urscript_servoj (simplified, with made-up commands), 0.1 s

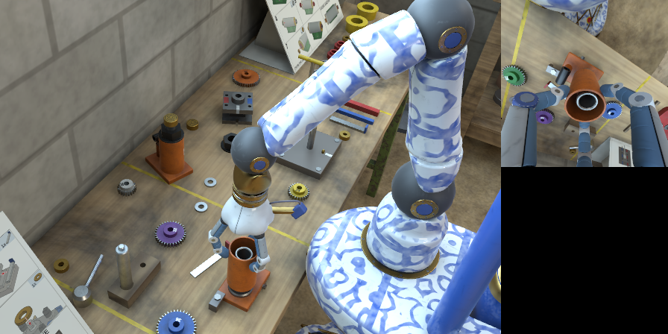R joints -17 7 22 129 -2 44 -50, 316 203 122, -1 2 -100, 1 100 2, 51, tips 0 -33 145, 30 17 146, -29 17 145. Torso joints 507. Base. Camera 66 810 962, 28 -67 -69, -89 -45 7
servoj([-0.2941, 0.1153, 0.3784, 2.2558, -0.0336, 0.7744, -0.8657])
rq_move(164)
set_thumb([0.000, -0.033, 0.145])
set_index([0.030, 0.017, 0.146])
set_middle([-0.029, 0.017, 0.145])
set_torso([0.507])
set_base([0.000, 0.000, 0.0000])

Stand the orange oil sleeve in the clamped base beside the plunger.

servoj([-0.3000, 0.1488, 0.3760, 2.2765, -0.0536, 0.7199, -0.8468])
rq_move(190)
set_thumb([0.000, -0.006, 0.133])
set_index([-0.005, -0.004, 0.126])
set_middle([0.006, -0.003, 0.126])
set_base([0.000, 0.000, -0.0003])
